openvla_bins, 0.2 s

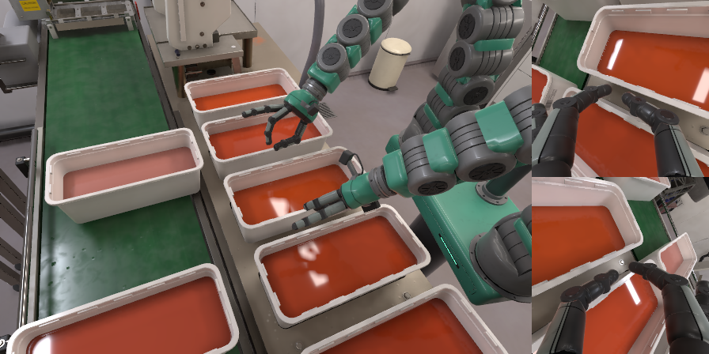R 24 -88 791, -60 79 14, -75 -49 -43, 55, tips 0 -11 145, 12 19 146, -12 104 128. L 111 67 674, -66 36 66, 64 -20 74, 55, tips 0 10 146, 12 -20 147, -12 -103 128. Camera 1558, 7 -64 -77

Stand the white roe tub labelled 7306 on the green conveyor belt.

128 128 128 128 128 128 112 128 128 128 128 128 128 128 128 128 128 128 128 128 128 128 111 128 128 128 128 128 128 128 128 128
